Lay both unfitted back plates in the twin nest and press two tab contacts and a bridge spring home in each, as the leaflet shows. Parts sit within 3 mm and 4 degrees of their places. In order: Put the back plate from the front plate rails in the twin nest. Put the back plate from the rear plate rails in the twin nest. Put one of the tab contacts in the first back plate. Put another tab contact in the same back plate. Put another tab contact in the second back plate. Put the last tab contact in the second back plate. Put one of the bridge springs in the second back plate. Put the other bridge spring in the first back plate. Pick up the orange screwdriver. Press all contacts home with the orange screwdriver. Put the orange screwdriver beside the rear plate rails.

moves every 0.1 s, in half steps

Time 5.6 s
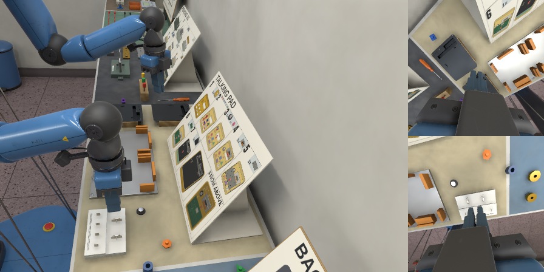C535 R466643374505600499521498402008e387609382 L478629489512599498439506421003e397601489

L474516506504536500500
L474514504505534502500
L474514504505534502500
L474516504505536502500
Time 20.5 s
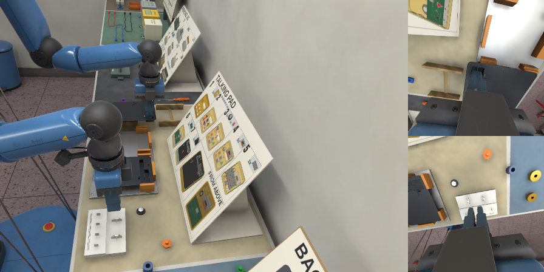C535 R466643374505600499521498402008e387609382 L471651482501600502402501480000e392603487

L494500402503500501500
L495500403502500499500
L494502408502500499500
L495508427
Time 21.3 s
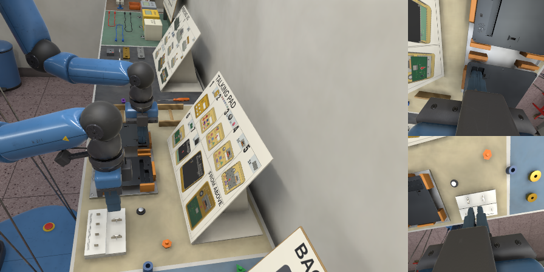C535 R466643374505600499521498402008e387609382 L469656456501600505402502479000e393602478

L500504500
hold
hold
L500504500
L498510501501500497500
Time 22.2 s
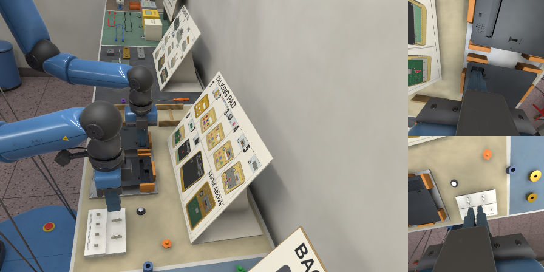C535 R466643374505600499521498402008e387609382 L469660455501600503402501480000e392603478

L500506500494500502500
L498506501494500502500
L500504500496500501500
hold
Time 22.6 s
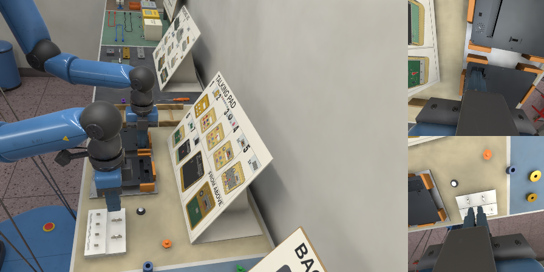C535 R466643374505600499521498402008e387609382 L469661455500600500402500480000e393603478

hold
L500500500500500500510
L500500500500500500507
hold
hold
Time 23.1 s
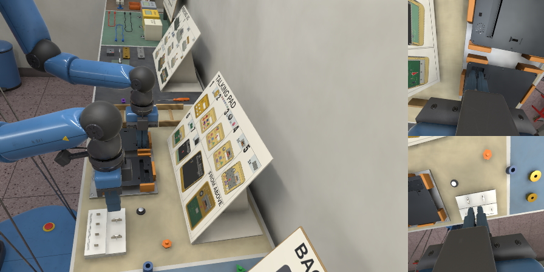C535 R466643374505600499521498402008e387609382 L469661455500600500402499480006e393603478

L500498500500500500497
hold
L500500500500500500506
hold
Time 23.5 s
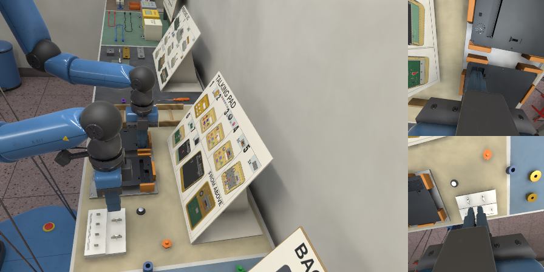C535 R466643374505600499521498402008e387609382 L469661455499600500402499480000e393603478

hold
hold
R483514511501500502500 L500492500
R465528520500500504500 L500484500
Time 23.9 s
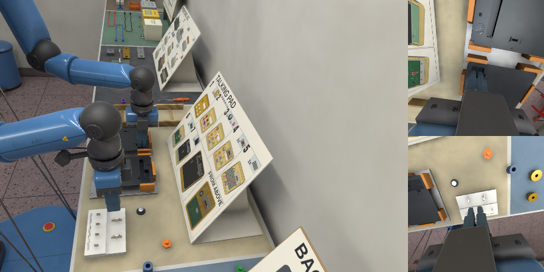C535 R466644374505600500521499402008e386609382 L469661455499600500402499480003e393602478

R453538529500500506500 L498478501
R450544532 L497472503500498500525
R459540527501500504500 L495462515500494500500
R474532516 L489458532500490500500
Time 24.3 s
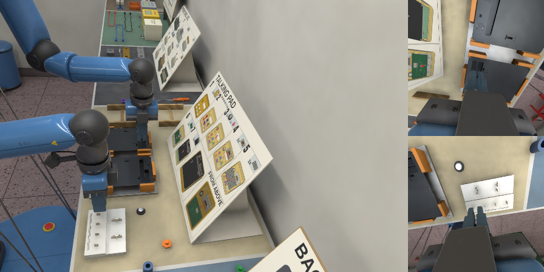C535 R455653381501600500521500402008e376608383 L469654457500600500403500477004e392603479

R488528509 L481468561500480500500
R495524504 L473482585501470502500
R496512501 L468488596501466502500
R498502501 L467488598500466500500
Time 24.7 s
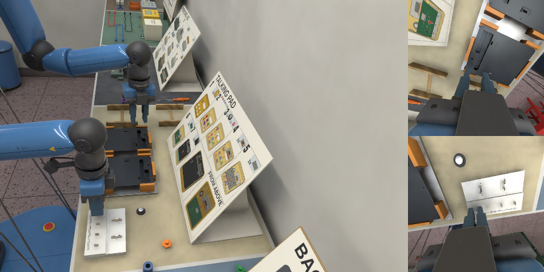C535 R453659382500600500521500402008e373608383 L463648474499600500409499458028e386605484

L466488597500466500500
L466490597503466501500
R500500500 L469490598503466501500
L469488598502466499500
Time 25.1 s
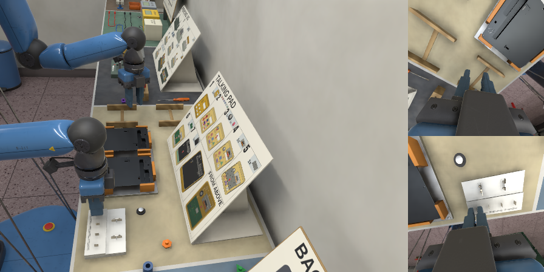C535 R453658382500600500521500402008e373608383 L456646495500600499423500436028e379607489

L468488596501466497500
L470488595502468495500
L475490580503472497500
L481494561503478497500
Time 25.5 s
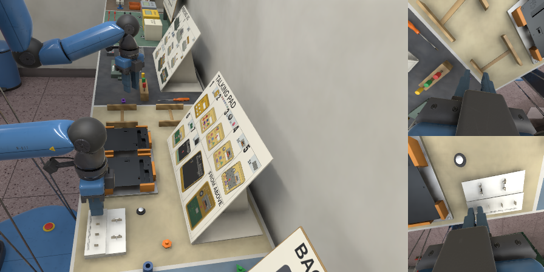C535 R453659382500600500521500402008e373608383 L450643515503600500441502419028e375608492

L490496534
L498498511
hold
L502500499501498502500
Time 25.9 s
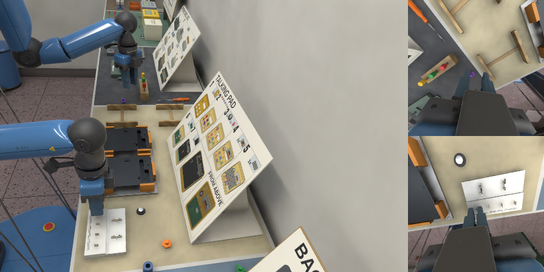C535 R453659382500600500521500402008e373608383 L449643520504600501444503417028e375608493

hold
L500500500500500500500
hold
R500504500
R499508498
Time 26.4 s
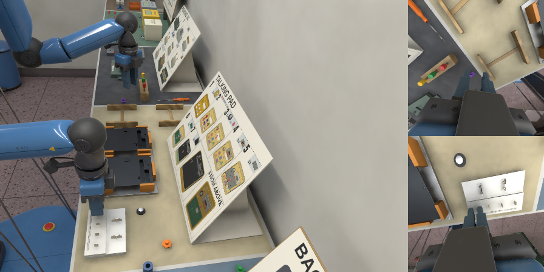C535 R453659382500600500521500402008e373608383 L449643520503600501445503416028e375608493

R499508498
R500506500
R500504500
hold
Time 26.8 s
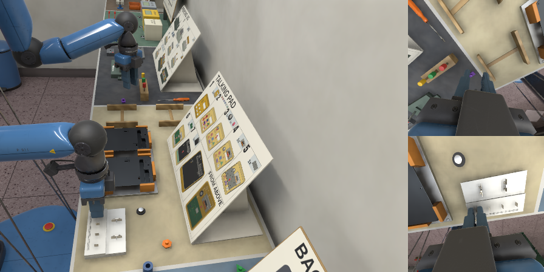C535 R453660382500600500521500402008e373608383 L449643520503600501445503416028e375608493

R500500500
R500500500500502500492
hold
hold
hold
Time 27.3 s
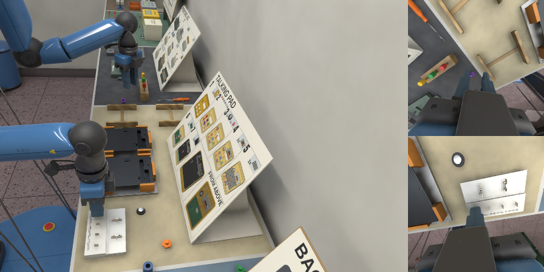C535 R453661382500600500520500402000e373608383 L449643520503600501445503416028e375608493

hold
hold
hold
hold
R500488500
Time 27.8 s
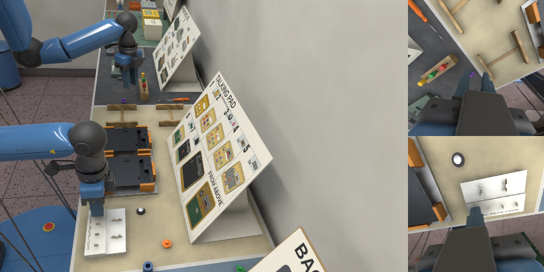C535 R453660382500600500520500402000e373608383 L449643520503600501445503416028e375608493

R501474502
R507462512
R515458527
R530472551
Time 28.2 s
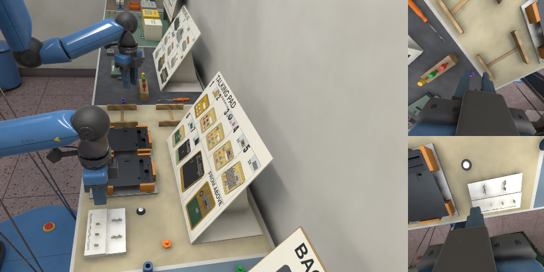C535 R455653385500600500520500402000e376608382 L449643520503600501445503416028e375608493

R543492573
R548500580
R549500582
R549500584
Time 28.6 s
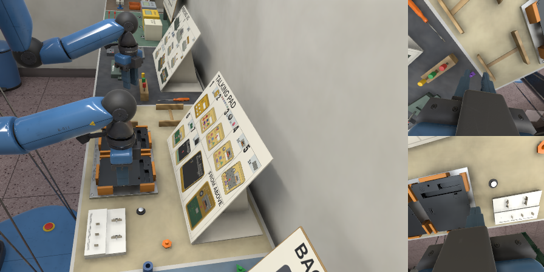C535 R466652405500600500520500402000e389609384 L449643520503600501445503416028e375608493

R549500582
R545498577
R540500570
R529506549
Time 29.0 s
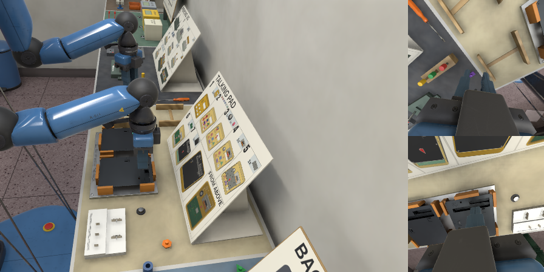C535 R476652421500600500520500402000e402607390 L449643520503600501445503416028e375608493

R517514528
R507520512
R501520504
R499512498
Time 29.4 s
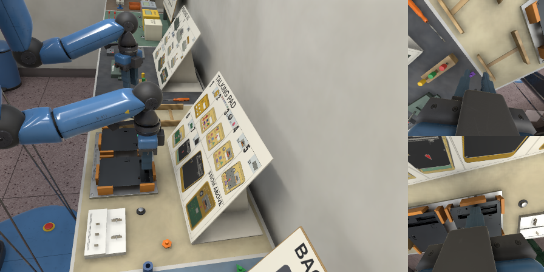C535 R477656423500600500520500402000e405606391 L449643520503600501445503416028e375608493

hold
R500500500
hold
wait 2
R499500503
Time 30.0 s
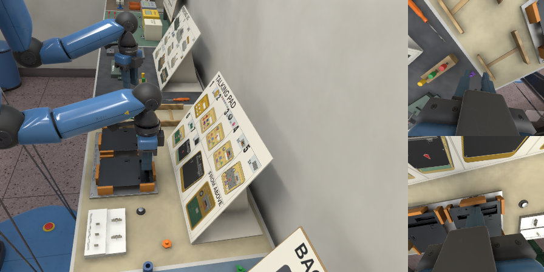C535 R477657423500600500520500402000e404606391 L449643520503600501445503416028e375608493

R497504503
R497504503
R499504503
R500506500
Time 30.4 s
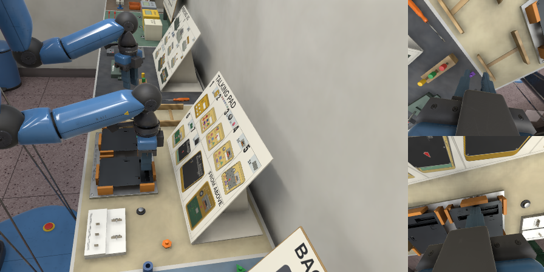C535 R477658424500600500520500402000e404606391 L449643520503600501445503416028e375608493

R499506498
hold
R500500500
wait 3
R502500499500500500510
R502500499500500500508
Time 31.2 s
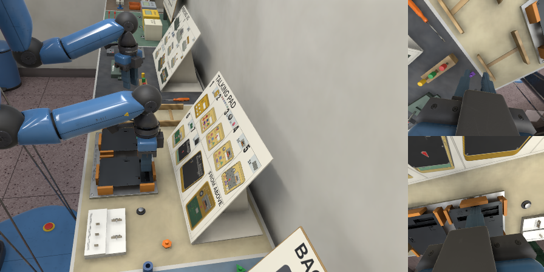C535 R477659424500600500520500402000e404606391 L449643520503600501445503416028e375608493

hold
hold
hold
hold
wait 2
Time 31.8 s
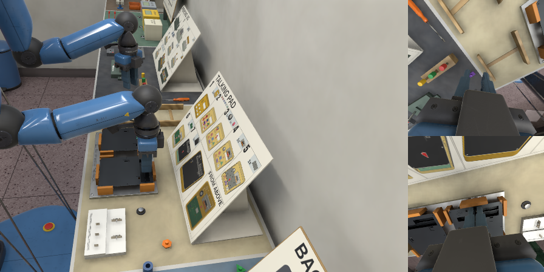C535 R477659424500600500520500402006e404606391 L449643520503600501445503416028e375608493

R498484501
R496472495
R486476469
R473484442
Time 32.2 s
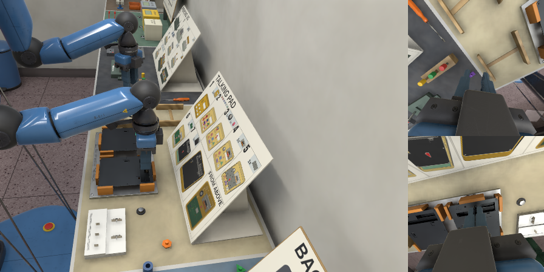C535 R476654421500600500520500402006e403607390 L449643520503600501445503416028e375608493

R465492426
R462498418
R461500414
R461502414
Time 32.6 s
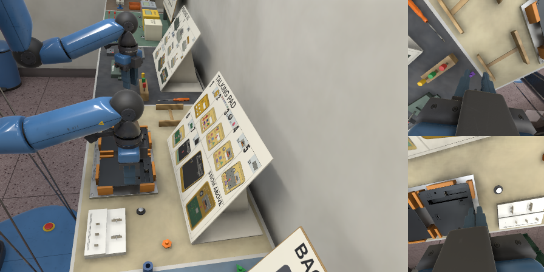C535 R468653403500600501520501402006e391608384 L449643520503600501445503416028e375608493

R461502414
R461500414
R463500416
R465502421
